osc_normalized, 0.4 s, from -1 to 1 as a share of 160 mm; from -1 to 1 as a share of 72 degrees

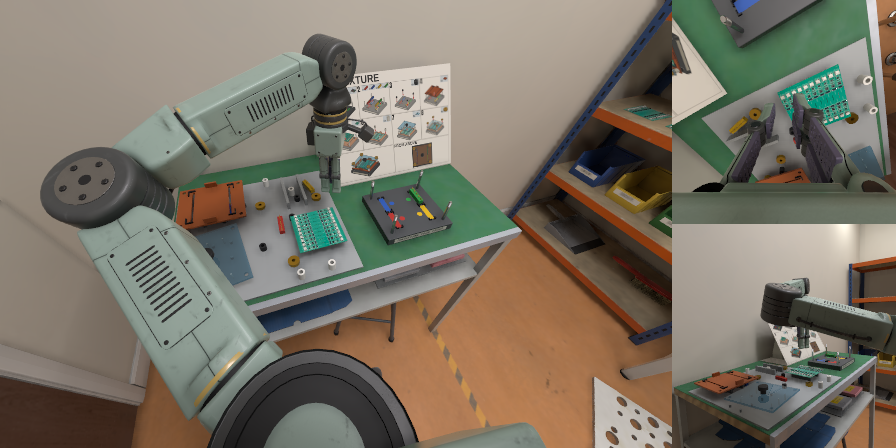R 698 -97 131, 0 -1 -100, -95 32 -1, 22. Base. Camera 233 -15 504, 66 -13 -74, -19 -98 0

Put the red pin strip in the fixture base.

[-0.030, 0.512, -0.098, 0.004, -0.003, -0.544, 0.63, 0.000, 0.000, 0.000]
